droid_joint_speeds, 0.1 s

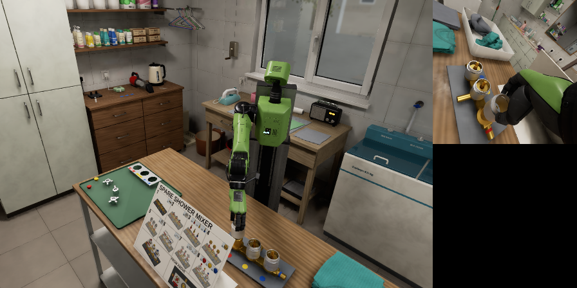R joints 61 -6 61 -85 -7, 737 -84 975, 1 -2 -100, 98 19 1, 43, tips 15 16 124, 24 74 125, 7 74 125, -11 43 56. Torso joints 637. Base. Camera 1582 -23 1775, -87 -17 -47, -21 98 3

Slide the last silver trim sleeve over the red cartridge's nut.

[-0.03, -0.01, -0.01, 0.04, 0.00, 0.71, 0.000, 0.000, 0.000, 0.000, 0.000, 0.000, 0.000, 0.000, 0.000, 0.000, 0.000, 0.000, 0.000, 0.000, 0.000, 0.00]
